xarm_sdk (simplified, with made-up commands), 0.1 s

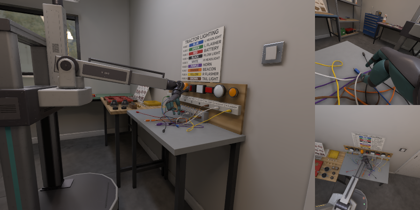R 681 -130 860, 12 -46 -88, -89 -44 11, 10, tips 15 27 122, 15 68 123, 6 36 87, -9 31 78, -18 32 70. Base. Camera 341 -1054 1074, 23 96 -17, 97 -23 2
arm.set_servo_cartesian([681.0, -130.0, 859.9, 173.1, -27.8, -60.5])
arm.set_gripper_position(92)
arm.move_thumb(14.9, 27.0, 121.9)
arm.move_index(15.3, 67.8, 122.7)
arm.move_middle(6.4, 36.2, 86.9)
arm.move_ring(-8.6, 31.4, 78.2)
arm.move_little(-17.9, 32.0, 69.9)
base.move(0.0, 0.0, 0.0)

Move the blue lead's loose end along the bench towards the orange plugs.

arm.set_servo_cartesian([680.6, -135.3, 851.8, 172.9, -27.9, -61.7])
arm.set_gripper_position(88)
arm.move_thumb(14.4, 27.4, 121.6)
arm.move_index(15.2, 67.9, 122.7)
arm.move_middle(6.4, 36.2, 87.0)
arm.move_ring(-8.7, 31.0, 77.5)
arm.move_little(-17.8, 32.2, 70.6)
base.move(0.0, 0.1, 0.0)
